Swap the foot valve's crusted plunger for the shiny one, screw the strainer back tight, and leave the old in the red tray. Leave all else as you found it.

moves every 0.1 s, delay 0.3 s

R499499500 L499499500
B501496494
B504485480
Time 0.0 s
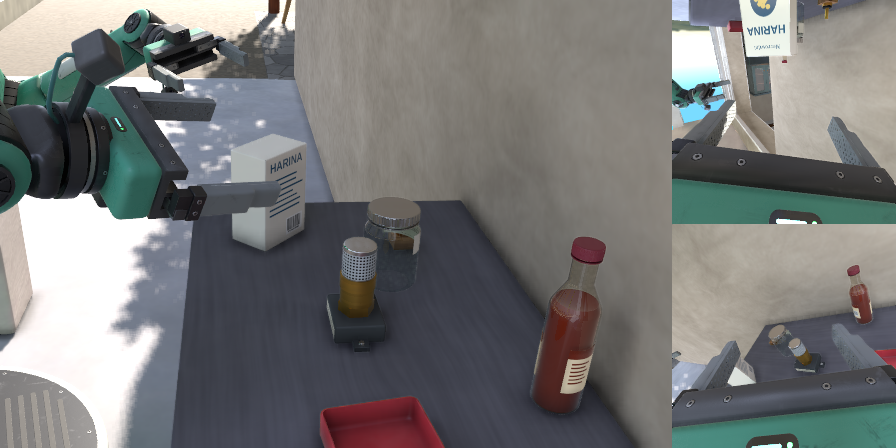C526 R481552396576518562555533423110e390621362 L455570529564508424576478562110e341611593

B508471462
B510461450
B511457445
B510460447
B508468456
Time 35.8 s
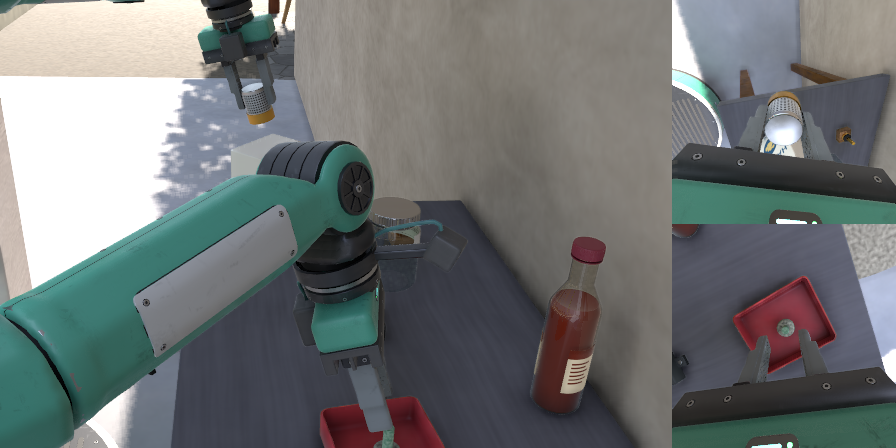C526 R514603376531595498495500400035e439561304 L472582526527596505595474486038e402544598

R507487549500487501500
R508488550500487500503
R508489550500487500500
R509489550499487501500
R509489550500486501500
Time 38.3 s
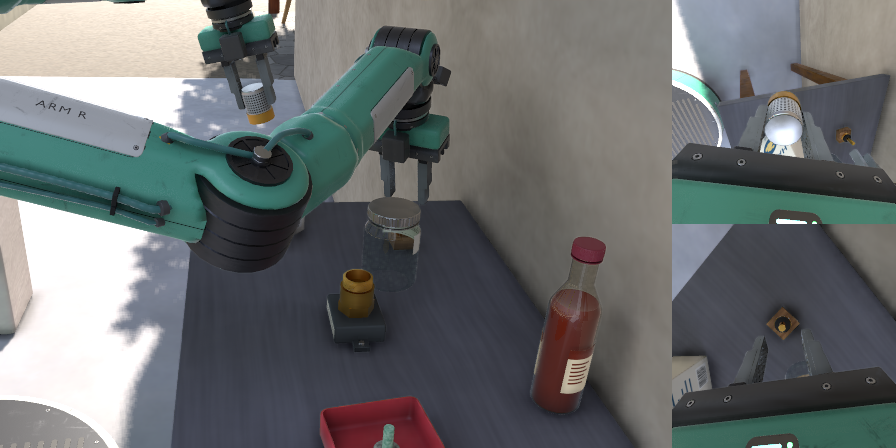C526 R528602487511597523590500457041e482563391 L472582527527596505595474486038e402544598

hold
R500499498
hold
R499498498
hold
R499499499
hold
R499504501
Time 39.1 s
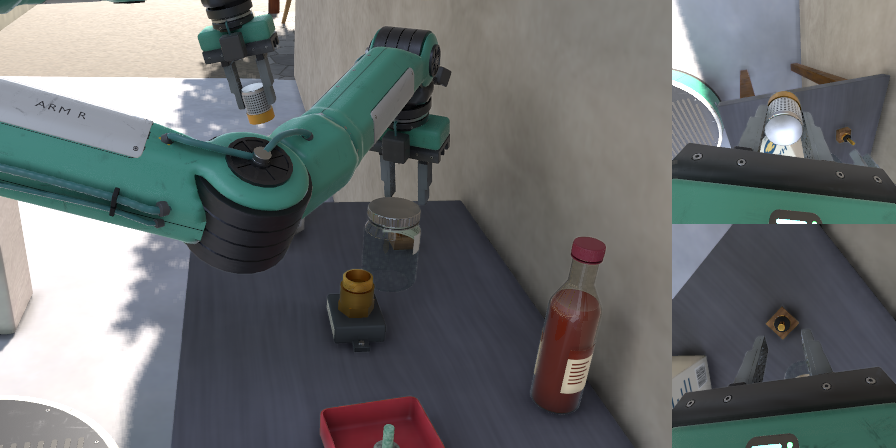C526 R528601487511597523590500457041e482563391 L472583527527596505595474486038e402544598

R499509503500500500493
R500516505
R501520506500500500496
R501517505
R501511502
R500505501
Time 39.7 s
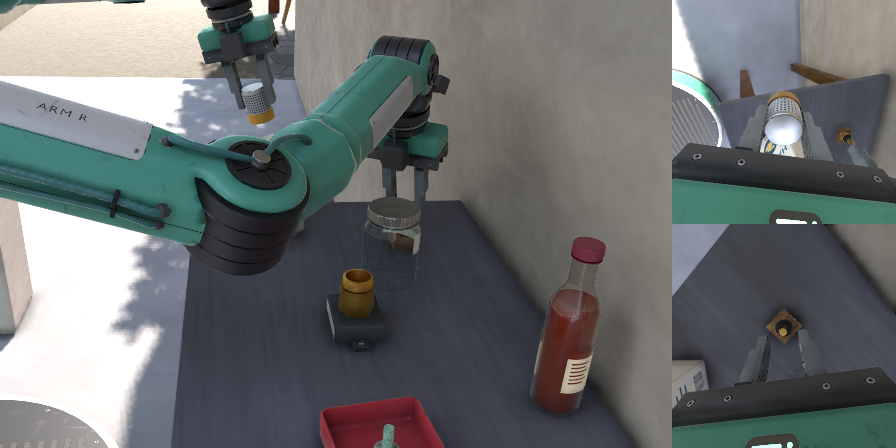C526 R528606489511597523590500457034e481565393 L472582527527596505595474486038e402544598

hold
R499499499
R499499498500500500470
hold
hold
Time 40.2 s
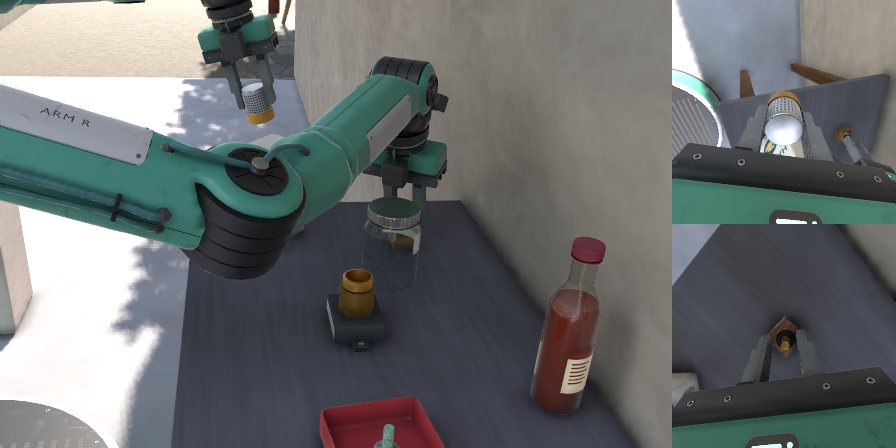C526 R529612491511597523590500457030e480567395 L472583527527596505595474486038e402544598

hold
hold
R499494500
R499488500
R499479499500502500500
R499471497500504500500
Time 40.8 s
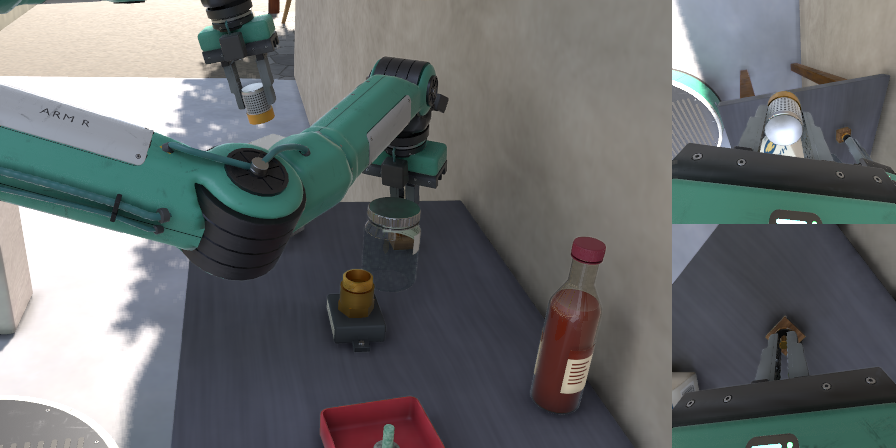C526 R529612490511597523590500457009e480567395 L472583527527596505595474486038e402544598

R497462492500507500500
R495458485501511500500
R493456479501511500500e504488484
R491458477500510500500
R492467479500510500500
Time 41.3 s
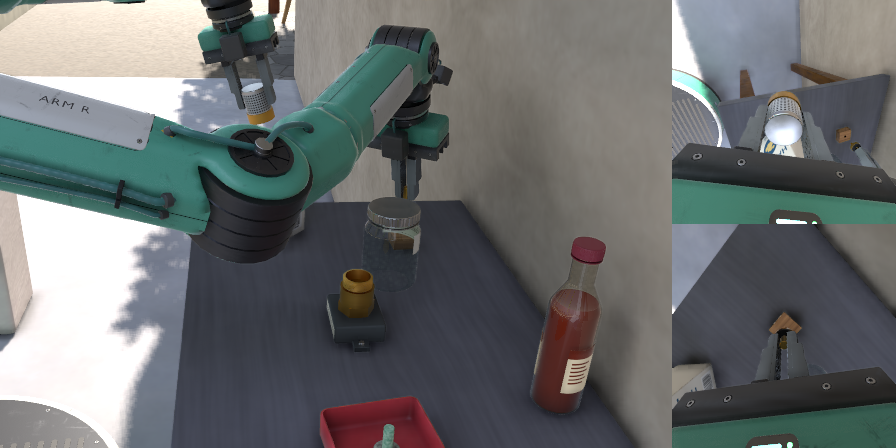C526 R528599489512597522587500451009e482562393 L472583527527596505595474486038e402544598

R493477482500510500500
R492487480500510500500
R490494475500510500500
R487498466500510500500
R483499457500510500500
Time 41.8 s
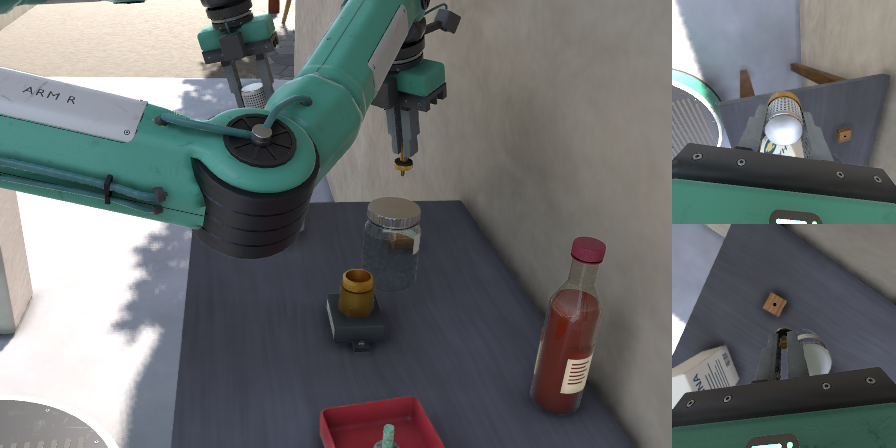C526 R525580478517597520575500434009e484556384 L472582527527596505595474486038e402544598

R481502453500511500500
R481506452500513500500
R482513454500514501500
R484518457499513501500e483517465
R486522464499512500500
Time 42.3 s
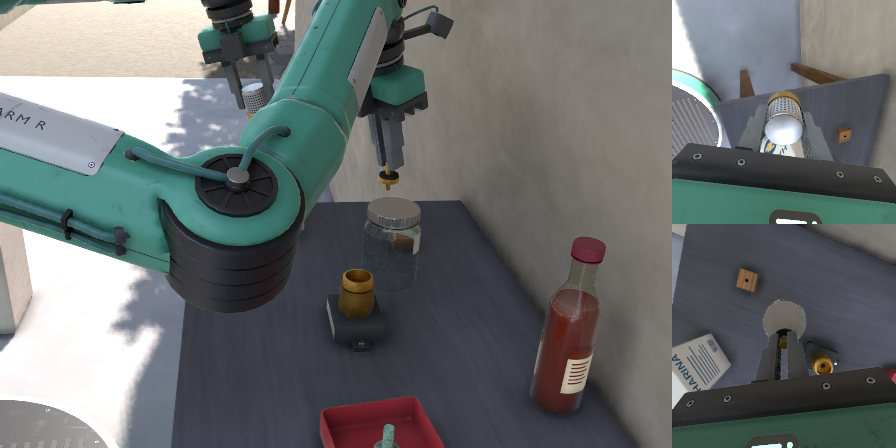C526 R518579458521596516561500421009e481559365 L472582527527596505595474486038e402544598

R489521472500510500500
R493515482500507500500
R495509490500504500500
R497504495
R499501498
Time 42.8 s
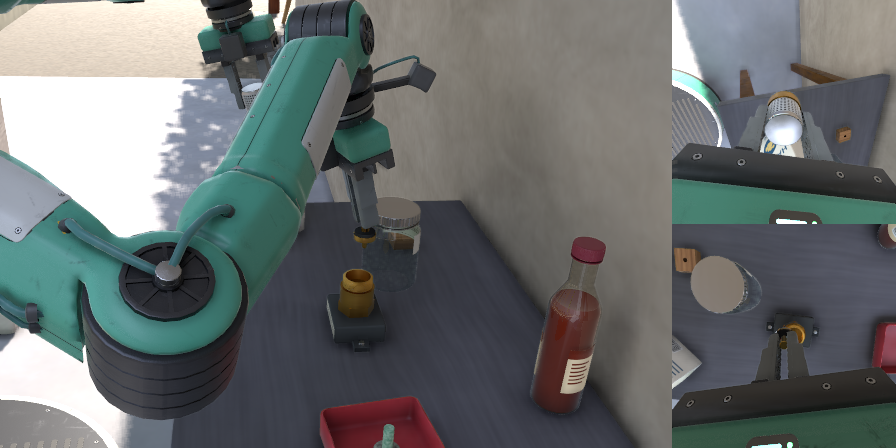C526 R511589436524597510540500408009e473566346 L472582527527596505595474486038e402544598

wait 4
R499499500
hold
hold
hold
R499503500
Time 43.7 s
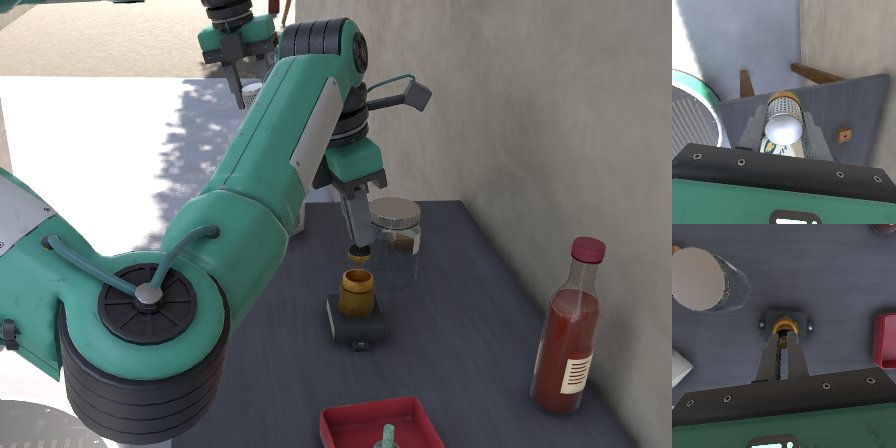C526 R510592434524597510537500407009e471568344 L472582527527596505595474486038e402544598

R499507500
R499512500
R499515499
R499515499
R499513499
R499510499
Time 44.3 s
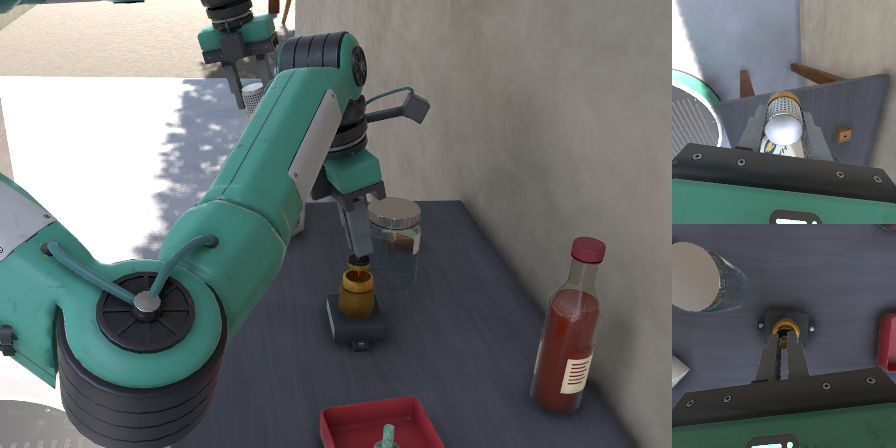C526 R510597434524597509537500407009e470569343 L472582527527596505595474486038e402544598

R499507500
R499503500
hold
hold
R499503499500500500526
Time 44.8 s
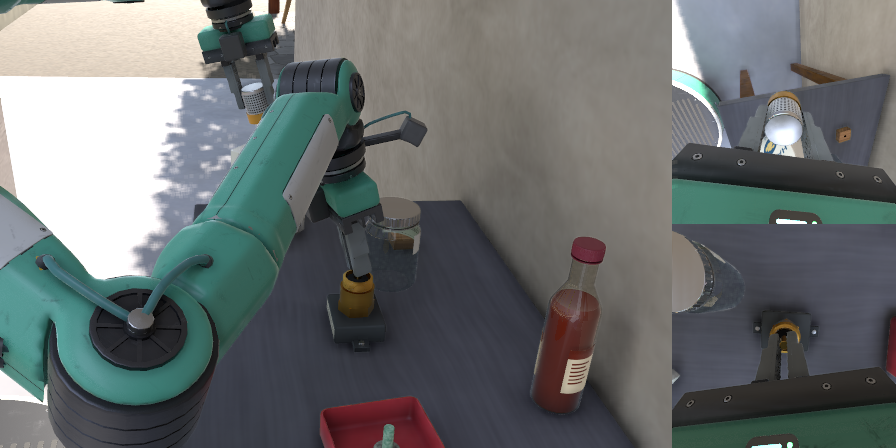C526 R510602434524596510537500407009e469572343 L472582527527596505595474486038e402544598

hold
hold
hold
R499496500 L500497497
R498492499 L502495493500499500500
R496484498500501500500 L505491484499498501500
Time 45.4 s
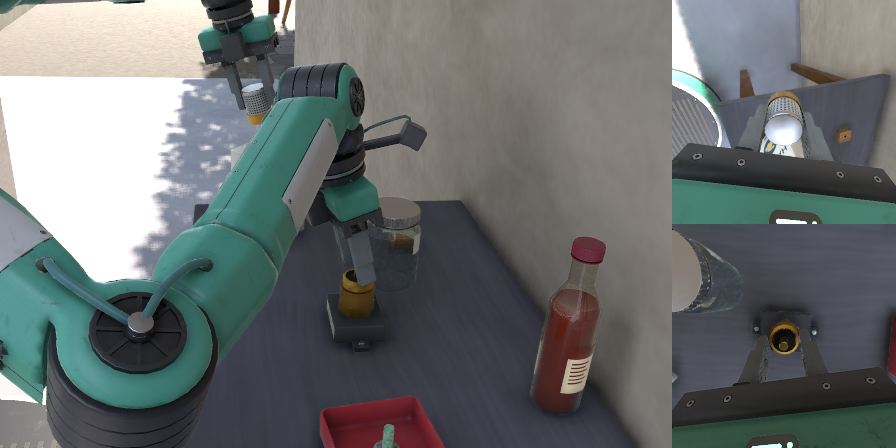C526 R510603434524597510537500407035e469572342 L472583527527596505595474486038e402544598

R493476497500502500500 L509487473499497502500
R491472490500504500503 L513486464499495503500
R490473478500508499500e498480482 L516488456499494503500
R490477466500510499500e491475470 L517491451499495503500e548495463
R489481457500510499500 L517494449499495503500e544497460
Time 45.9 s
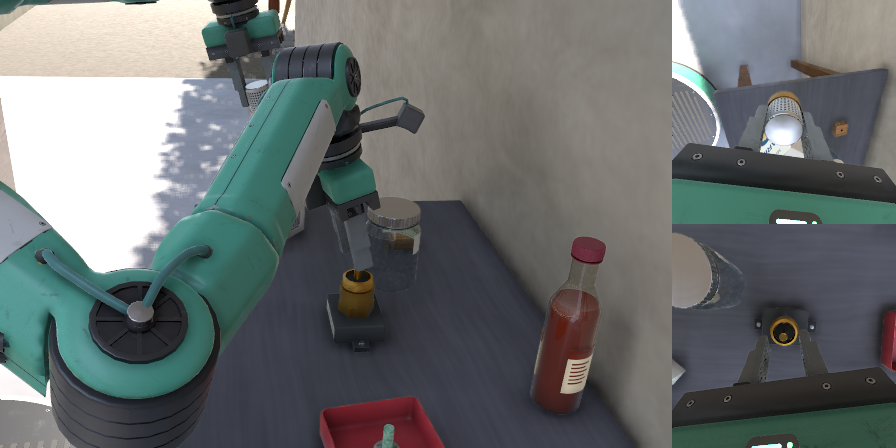C526 R508596433525597509535500406035e470570342 L475579520525597505596475489038e411543594

R488486453500510500503 L517497450498494503500e540500457
R489488451500510500500 L518498450498494503500e537500455
R490489452500510499503 L518499451498495503500e533500454
R490489452500511499500 L517501452498495503500e529500454
R489489452500511499500 L517503452499494503500e526500453
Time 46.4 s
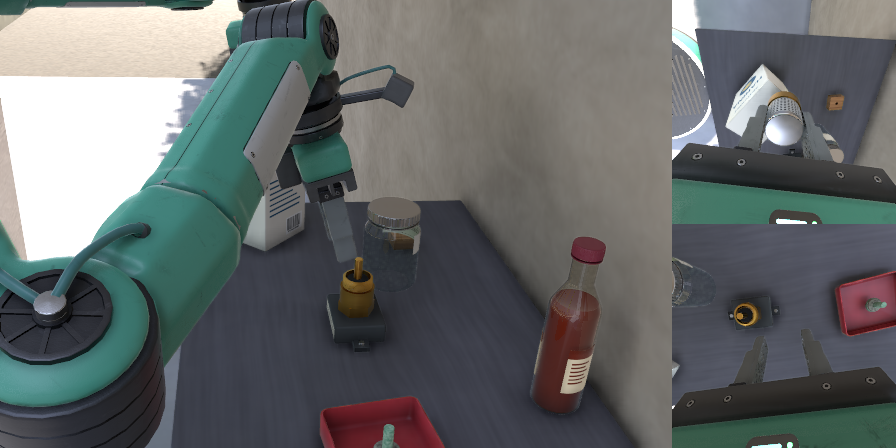C526 R504585414527596505519499402041e463560326 L485576494518598505598482500038e436542573

R489488452500510499500 L518504451499494503500e523501452
R489489452500510499504 L518505452498494502500e519501453
R489489453500511499500 L517507453498494502500
R490489457500510499500 L517508453498495503500
R491490462500508500500 L518510453498495503500
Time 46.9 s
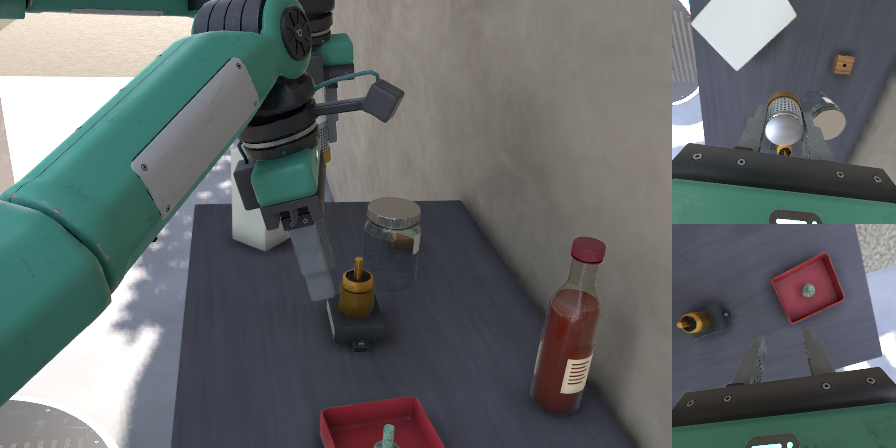C526 R499580386529596500499500400044e445553306 L497577466510599504599489512038e453541547

R493492471499506500500 L517513455498495502500
R495495482499504499500 L515517459498495502500
R497497491500502499503 L511523470498495502500e502508463
R498498497500501500500 L506528485499496502500e499511480
L502527496499497501500
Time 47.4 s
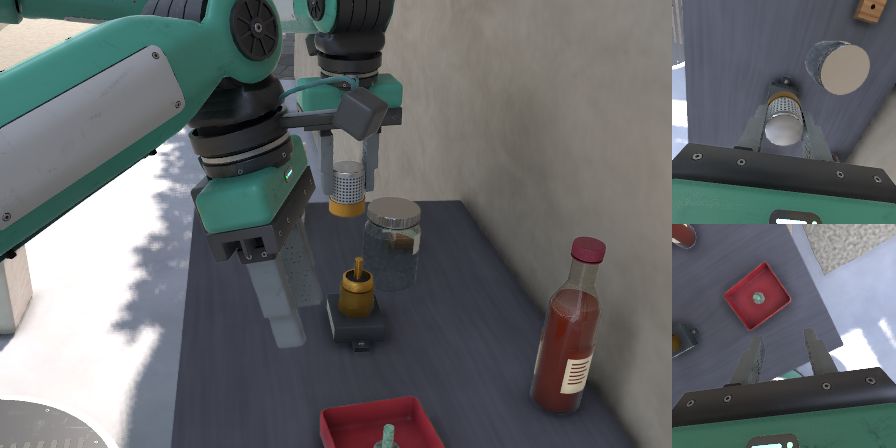C526 R496575364530595494482500402048e426544293 L507583440504600502597496522038e461543520

L500522501
L499515502
L499512501
L499508501
hold
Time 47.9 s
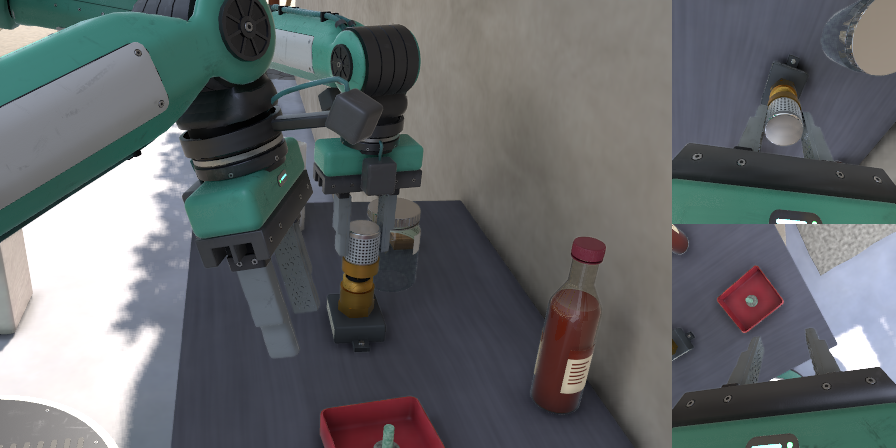C526 R495575361530595494480500402051e424542292 L511596431500600500596500529038e461549510

hold
hold
L501500499499523500500
L501500499499547500500e501495498
L501500499499555500500
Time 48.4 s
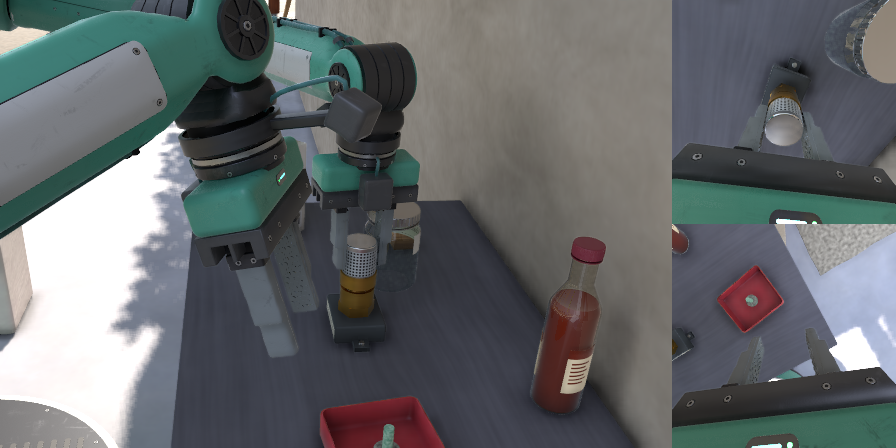C526 R495574361530595494480500402051e424542292 L511600431500600500596500529038e460552510

L501500499499555500500
L501499499499554500500e501493499
L501499499499555500500
L501499499499555500500
L501499499499555500500
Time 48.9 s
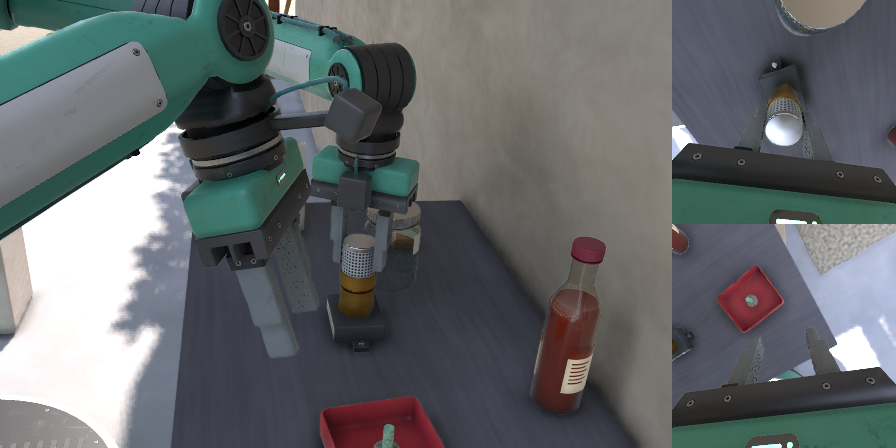C526 R495574361530595494480500402051e424542292 L511600431500600500589500455038e461550510

L501499499500555500500e501495496
L501499499500555500500
L501499499500555500500
L501499499500555500500e500495498
L501499499500555500500
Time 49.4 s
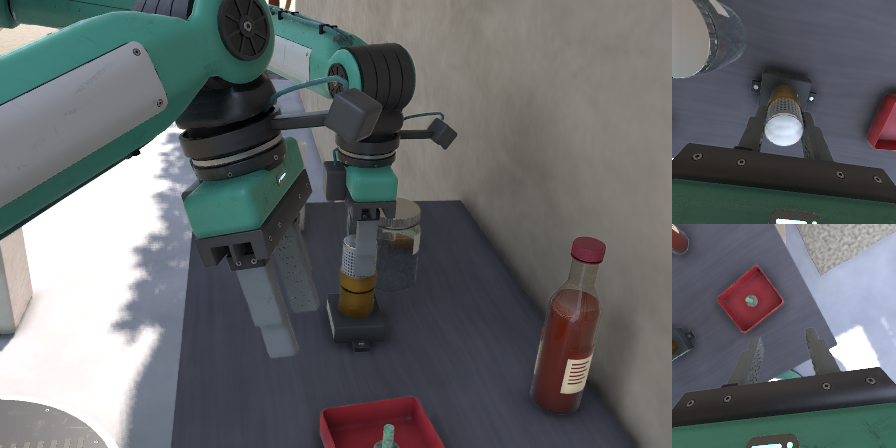C526 R495574361530595494480500402051e424542292 L511600431501600500505500400038e461547511

L501499499500555500500
L501499499500555500500e500495498
L501499499500556500500
L501499499500556500500
L501499499500555500500
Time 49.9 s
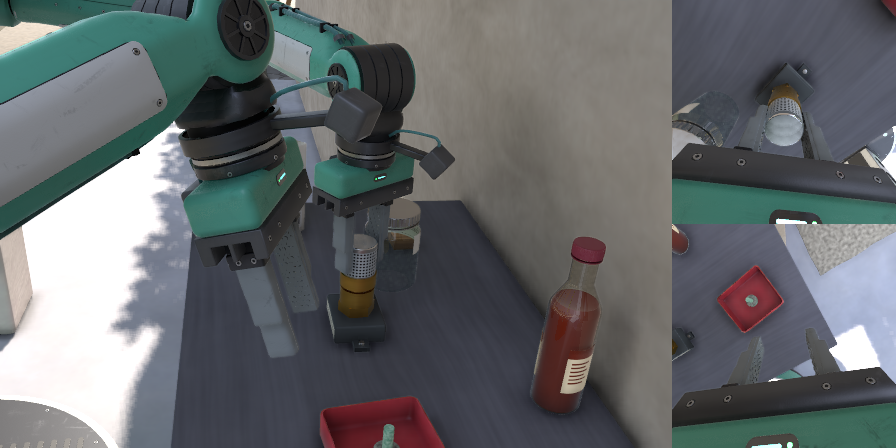C526 R495574361530595494480500402051e424542292 L511600431501600500417501444038e461546511

L501499499500555500500e500496497
L501498499500555500500
L501498499500555500500
L501498499500555500500
L501498499500555500500e500495497
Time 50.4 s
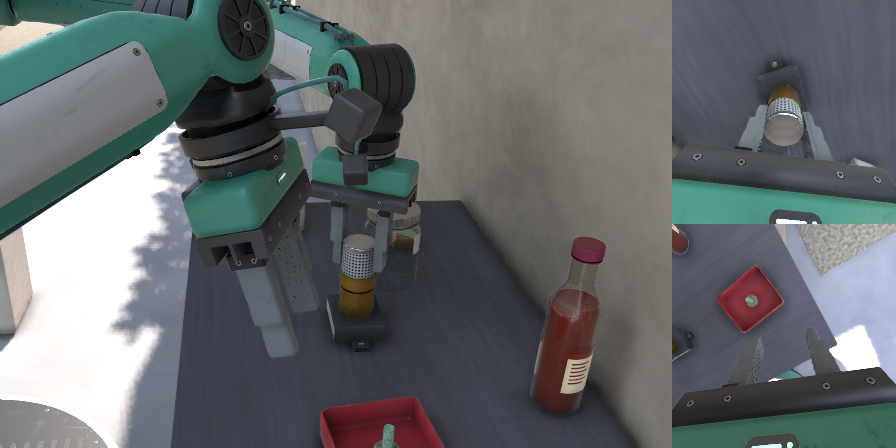C526 R495574361530595494480500402051e424542292 L511601431501600500410501544038e461544511

L501498499500555500500
L501498499500555500500
L501498499500555500500
L501498499500555500500e500497496
L501498499499551500500
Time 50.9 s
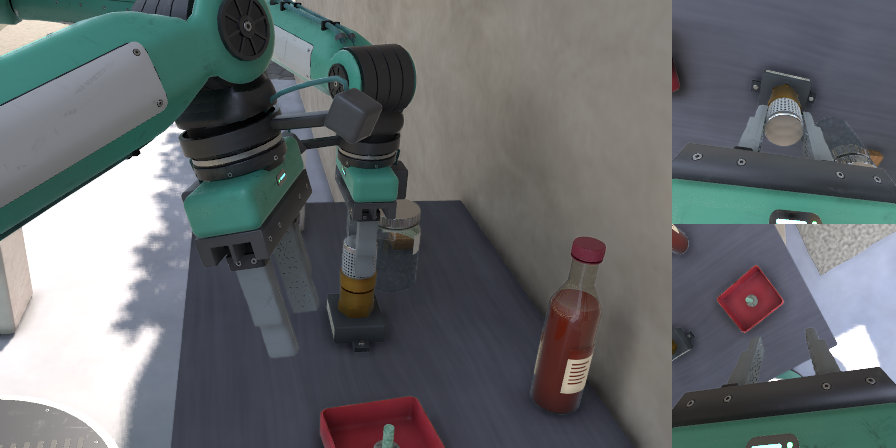C526 R495574361530595494480500402051e424542292 L511601431500600500494500600038e462542511

L501498499499531500500
L501498499499511500500
hold
hold
L501498499499499500512
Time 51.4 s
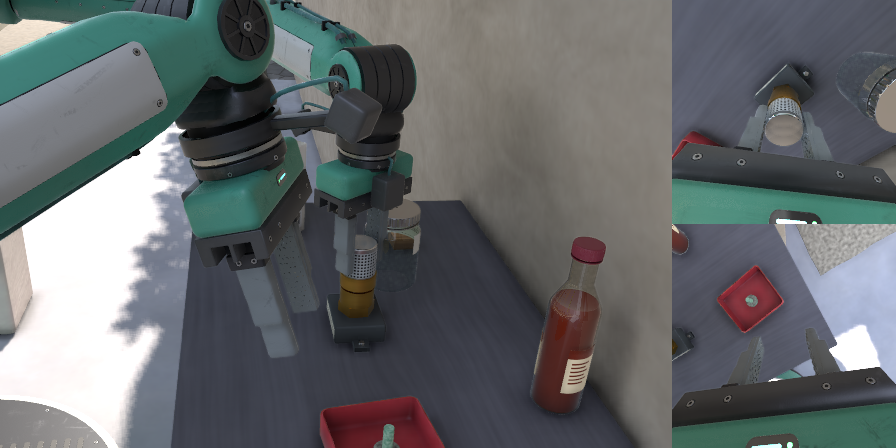C526 R495574361530595494480500402051e424542292 L511601431500600500573500568038e462542511

L501498499499494500500
L500498500500476500500
L499499501500457500500e500500498
L499499501500448500500
L499498501500447500500
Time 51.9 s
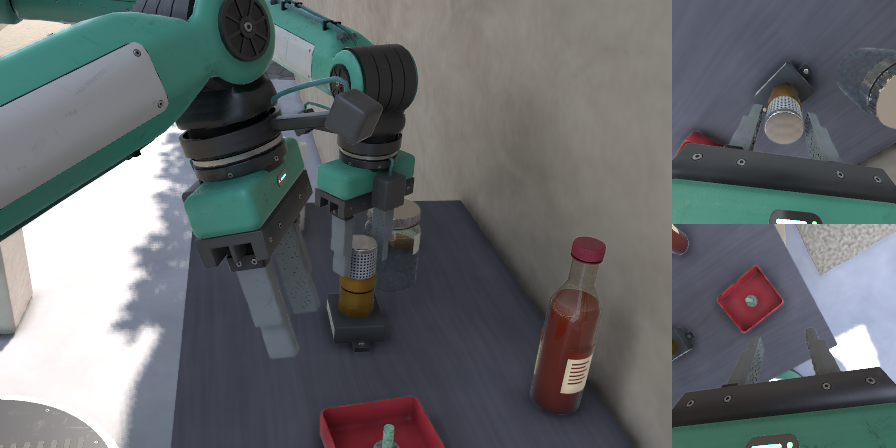C526 R495575361530595494480500402051e424542292 L511601431500600500572500569050e462542510

L499499501500446500500e500502498
L499499501500447500500
L499499501500446500500
L498499501500446500500e500502499
L499499501501447500500
